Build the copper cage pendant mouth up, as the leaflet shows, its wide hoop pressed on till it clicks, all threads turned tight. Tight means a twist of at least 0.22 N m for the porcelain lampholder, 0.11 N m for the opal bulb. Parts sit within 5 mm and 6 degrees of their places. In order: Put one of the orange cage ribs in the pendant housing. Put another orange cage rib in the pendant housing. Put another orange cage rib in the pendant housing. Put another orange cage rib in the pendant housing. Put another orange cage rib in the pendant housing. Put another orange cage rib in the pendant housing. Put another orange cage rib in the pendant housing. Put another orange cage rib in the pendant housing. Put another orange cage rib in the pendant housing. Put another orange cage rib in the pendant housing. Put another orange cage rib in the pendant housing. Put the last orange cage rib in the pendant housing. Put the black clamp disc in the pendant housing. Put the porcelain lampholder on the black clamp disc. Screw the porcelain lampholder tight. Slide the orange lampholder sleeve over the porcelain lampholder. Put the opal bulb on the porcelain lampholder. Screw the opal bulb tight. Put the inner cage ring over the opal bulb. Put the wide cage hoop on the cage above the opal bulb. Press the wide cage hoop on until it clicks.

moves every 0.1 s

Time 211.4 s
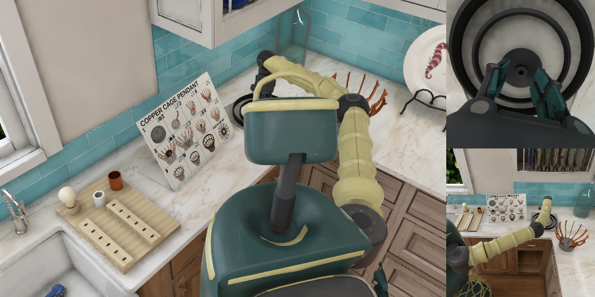C542 R550777630499600500453500589052e615708529

R498517501
R499514500
R500509500e499508501
R500504500
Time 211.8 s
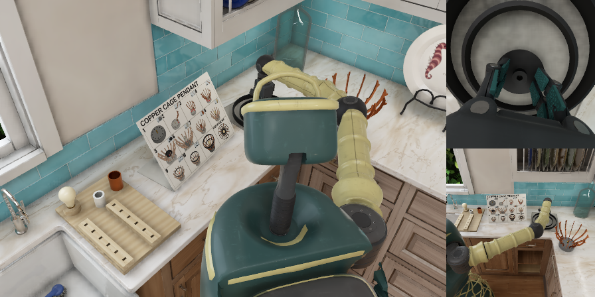C542 R549782630499600500453500588052e614711529

hold
hold
R500499499500500500460
R500499499500500500460
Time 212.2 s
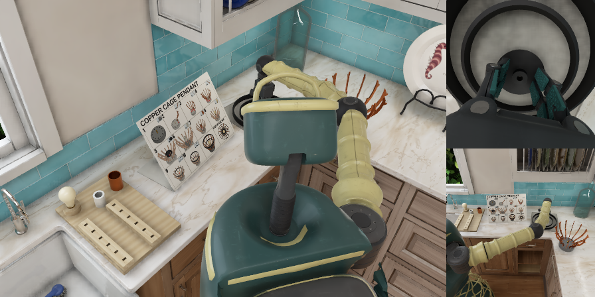C542 R549783630499600500453500588047e614712529

R499499500500500500460
R499500500500500500462
hold
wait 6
R500495500
